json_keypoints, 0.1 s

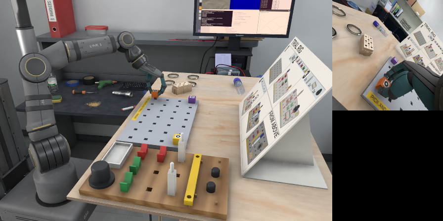R 316 335 46, 1 0 -100, 100 1 1, 21, tips 13 22 104, 17 56 105, 3 56 106. Base. Camera 576 -590 438, -21 87 -44, 97 23 -1
{"arm": {"points": [315.0, 334.2, 166.2, 295.3, 334.4, 46.1, 336.1, 334.9, 46.4], "thumb": [12.7, 22.2, 104.3], "index": [17.2, 55.6, 105.3], "middle": [3.3, 55.7, 105.5]}, "base": [0.0, 0.0, 0.000]}

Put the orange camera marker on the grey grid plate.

{"arm": {"points": [315.2, 333.1, 161.8, 302.9, 334.1, 41.7, 329.1, 334.6, 41.9], "thumb": [13.9, 38.9, 99.4], "index": [16.9, 44.8, 102.3], "middle": [3.6, 49.3, 103.4]}}
